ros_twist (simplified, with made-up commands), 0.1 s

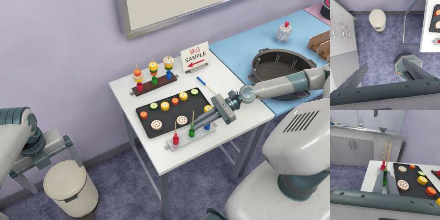R 499 -129 77, 23 90 -38, 97 -25 0, 12. L 496 415 295, 0 0 -100, 0 -100 0, 128. Base. Camera 20 338 1014, 52 -35 -78, -59 -81 -3

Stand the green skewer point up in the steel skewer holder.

right_twist: {linear: {x: -0.001, y: 0.000, z: -0.026}, angular: {x: 0.00, y: 0.00, z: 0.00}}
right_gripper: {position: 0.000}
left_twist: {linear: {x: 0.000, y: 0.000, z: 0.000}, angular: {x: 0.00, y: 0.00, z: 0.00}}
left_gripper: {position: 0.128}
cmd_vel: {linear: {x: 0.000, y: 0.000}, angular: {z: 0.00}}
